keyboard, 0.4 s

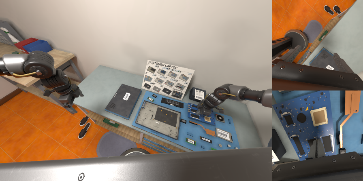R 503 700 321, -1 100 1, -35 0 -94, 3. L -367 493 296, 0 100 0, -5 0 100, 110. Base. Camera 1583, -1 78 62, 100 1 0

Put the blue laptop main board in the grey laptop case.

R> a17 r17 s1 q23 x3
